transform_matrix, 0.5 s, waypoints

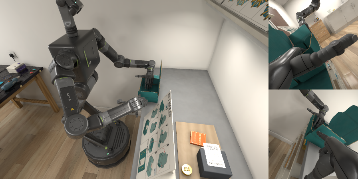R 398 -134 884, 2 18 -98, 15 97 18, 92, tips 15 -16 121, 37 141 98, 5 40 64, -10 38 58, -21 38 55. L 421 195 814, -8 -47 -88, 1 88 -47, 60, tips 123 -19 41, 21 -91 126, 3 -96 126, -13 -91 122, -28 -92 108. Base. Camera 491 -794 1606, -14 76 -64, 99 15 -4
right matrix: -0.988 0.155 0.022 0.398 0.156 0.972 0.176 -0.134 0.005 0.178 -0.984 0.884; gripper: 0.092; thumb: 0.015 -0.016 0.121; index: 0.037 0.141 0.098; middle: 0.005 0.040 0.064; ring: -0.010 0.038 0.058; little: -0.021 0.038 0.055
left matrix: -0.997 0.008 -0.080 0.421 0.045 0.880 -0.472 0.195 0.067 -0.474 -0.878 0.814; gripper: 0.060; thumb: 0.123 -0.019 0.041; index: 0.021 -0.091 0.126; middle: 0.003 -0.096 0.126; ring: -0.013 -0.091 0.122; little: -0.028 -0.092 0.108
base: 0.000 0.000 0.000

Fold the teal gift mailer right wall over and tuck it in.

right matrix: -0.993 0.111 0.029 0.415 0.115 0.935 0.336 -0.103 0.010 0.337 -0.941 0.898; gripper: 0.071; thumb: 0.015 0.004 0.124; index: 0.021 0.094 0.126; middle: 0.004 0.084 0.125; ring: -0.013 0.085 0.122; little: -0.028 0.087 0.109
left matrix: -0.995 0.001 -0.102 0.418 0.048 0.884 -0.465 0.194 0.089 -0.467 -0.880 0.805; gripper: 0.058; index: 0.022 -0.090 0.126; middle: 0.003 -0.093 0.127; little: -0.027 -0.093 0.108
